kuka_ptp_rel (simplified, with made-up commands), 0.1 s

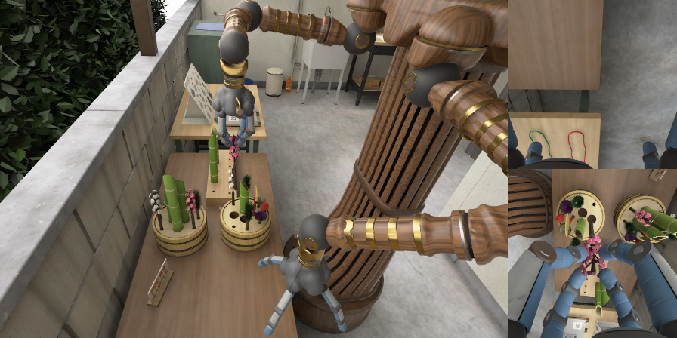R joints 10 98 -91 97 98 -88 125, 598 130 521, -1 -1 -100, 77 -63 0, 31, tips 0 -23 179, 26 0 179, 0 27 179, -25 0 179. L joints 88 92 -127 120 71 -57 80, 429 519 227, 0 -1 -100, -73 -69 0, 195, tips 0 136 159, 138 0 162, 0 -138 162, -138 0 162. Torso joints 499. Base. Camera 633 910 1004, -11 -78 -62, -99 10 5

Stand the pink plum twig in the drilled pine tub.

R: PTP_REL {A1 -1.10, A2 -2.06, A3 -1.56, A4 -0.89, A5 -2.20, A6 1.24, A7 -0.01}
R: GRIP(15.7)
L: PTP_REL {A1 -0.15, A2 -0.54, A3 -0.41, A4 -0.46, A5 -0.53, A6 0.18, A7 0.06}
SET_torso({t1 5.9})
